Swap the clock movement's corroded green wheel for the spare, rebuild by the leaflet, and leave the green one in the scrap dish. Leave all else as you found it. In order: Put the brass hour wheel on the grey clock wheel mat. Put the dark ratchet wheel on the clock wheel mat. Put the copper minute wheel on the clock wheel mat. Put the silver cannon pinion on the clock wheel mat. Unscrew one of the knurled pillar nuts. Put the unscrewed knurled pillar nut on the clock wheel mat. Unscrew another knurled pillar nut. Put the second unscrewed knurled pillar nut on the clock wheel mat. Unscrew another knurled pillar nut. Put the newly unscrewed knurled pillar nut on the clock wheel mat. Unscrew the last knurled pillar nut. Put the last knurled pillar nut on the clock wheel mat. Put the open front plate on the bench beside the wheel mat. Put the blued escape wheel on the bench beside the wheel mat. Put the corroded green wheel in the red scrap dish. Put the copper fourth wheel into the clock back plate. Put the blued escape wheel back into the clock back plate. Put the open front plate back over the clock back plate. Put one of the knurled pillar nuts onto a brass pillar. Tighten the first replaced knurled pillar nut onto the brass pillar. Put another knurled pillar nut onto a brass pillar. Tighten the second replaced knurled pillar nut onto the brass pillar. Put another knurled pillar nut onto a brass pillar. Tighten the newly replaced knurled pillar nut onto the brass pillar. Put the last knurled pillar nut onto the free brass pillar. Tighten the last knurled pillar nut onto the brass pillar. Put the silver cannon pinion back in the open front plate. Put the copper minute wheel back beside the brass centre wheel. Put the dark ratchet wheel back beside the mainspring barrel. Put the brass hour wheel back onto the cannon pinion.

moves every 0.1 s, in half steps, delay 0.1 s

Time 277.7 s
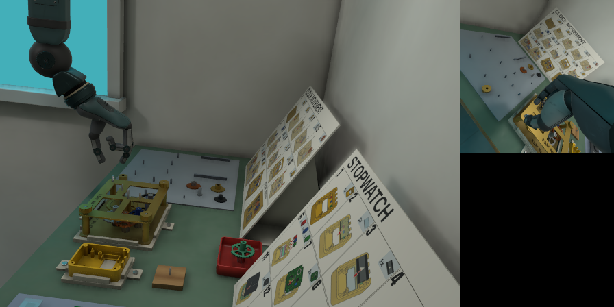C519 R443581457500600500598500518017t516525624i515569625m506544574e409440447

R504524598501476502500
R503544576502484499500
R500556552502490499500
R499550526
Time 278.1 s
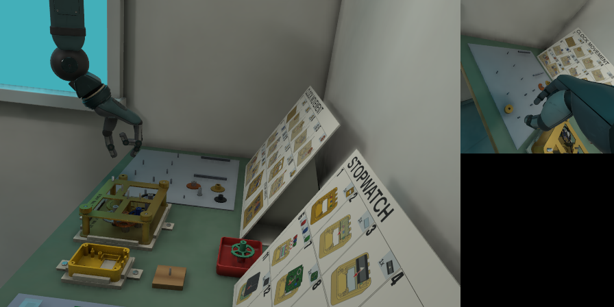C519 R444586477500600500594500534017t516525624i515569625m506544574e409446460

R499534508500498500500
R498518504
R498506501
hold
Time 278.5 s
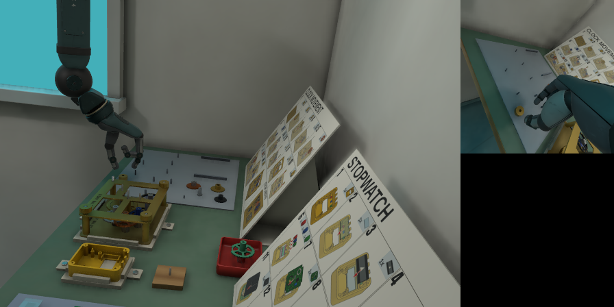C519 R444595480500600500593500537017t516525624i515569625m506544574e412454464

hold
hold
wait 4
R496508508500498500500
R492516513500496500500
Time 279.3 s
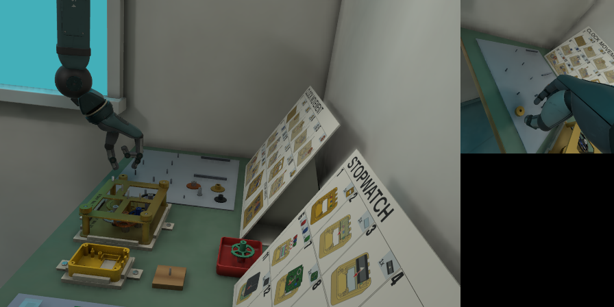C519 R444595480500600500593500537017t516525624i515569625m506544574e412454464

R493524515
R494530512500498500500
R495530506500498500500
R498526501
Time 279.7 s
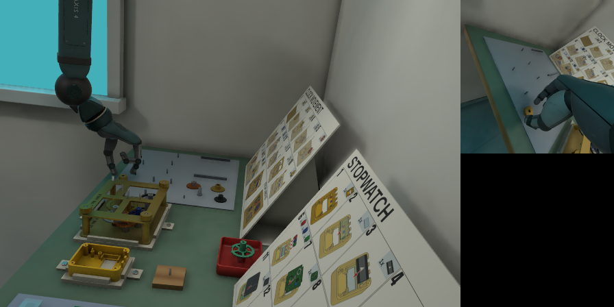C519 R442600483500600500592500539017t516525624i515569625m506544574e413459466

R500514500
hold
hold
Rt500505500i500496500
hold
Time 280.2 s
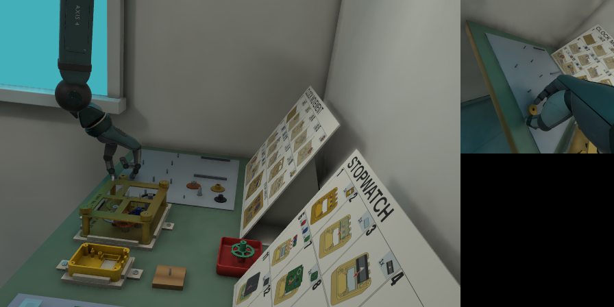C519 R442603483500600500592500539017t516525624i515569625m506544574e414462467

Rt500505500i500496500
Rt499505500i500496500
Ri500496500
Rt499500500i500495500
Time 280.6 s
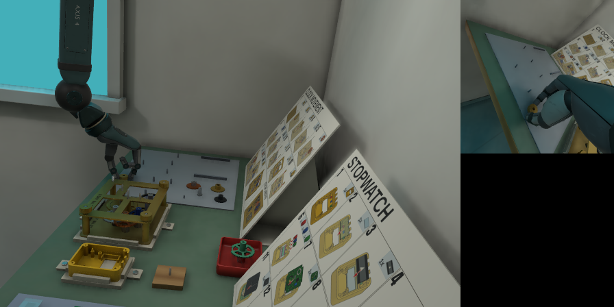C519 R442603483500600500592500539009t515530625i515565625m506544574e414462467

Rt500503499i500497499
Rt501507498i501494498m500500498
Rt501509497i501494498m500500497
Rt501510497i501493498
